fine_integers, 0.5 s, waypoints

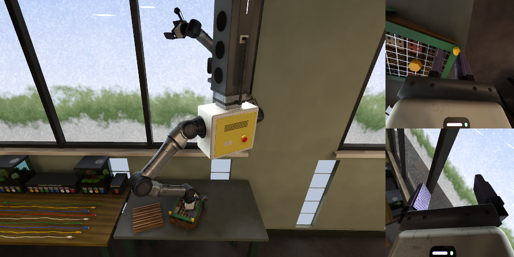R 400 175 1212, 90 44 -1, 36 -72 59, 94. L -42 240 149, -14 -15 -98, -82 58 2, 28. Base. Camera -836 609 1189, 81 -38 -44, -42 -91 0
39959,17530,121178,18384,11192,21162,9400,-4183,23998,14916,13571,-26176,1065,2771,0,0,0

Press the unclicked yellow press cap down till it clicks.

39956,17530,121173,18384,11197,21158,9400,4170,16525,16236,21004,-22352,129,2771,-1,-6,0
